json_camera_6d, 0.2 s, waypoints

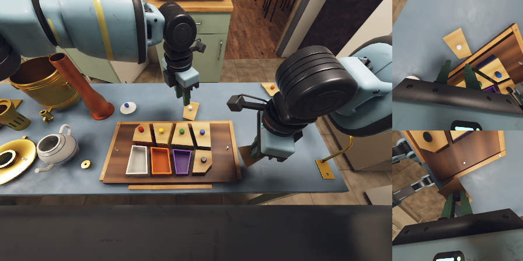R 150 49 375, 0 53 85, 21 -83 52, 14. L -43 -106 493, 0 53 85, 59 69 -42, 32. Base. Head 0 58. Camera 1199, 0 -52 -85
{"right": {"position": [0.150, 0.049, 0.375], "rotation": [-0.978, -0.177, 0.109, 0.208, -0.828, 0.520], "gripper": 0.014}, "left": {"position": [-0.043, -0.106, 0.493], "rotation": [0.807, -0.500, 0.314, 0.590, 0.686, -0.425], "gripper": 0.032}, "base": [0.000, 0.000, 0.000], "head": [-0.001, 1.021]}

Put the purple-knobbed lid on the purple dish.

{"right": {"position": [0.120, 0.048, 0.374], "rotation": [-0.829, -0.477, 0.292, 0.559, -0.701, 0.442], "gripper": 0.000}, "left": {"position": [-0.023, -0.107, 0.521], "rotation": [0.711, -0.599, 0.368, 0.703, 0.608, -0.369], "gripper": 0.032}, "base": [0.000, 0.000, 0.000], "head": [-0.002, 1.020]}
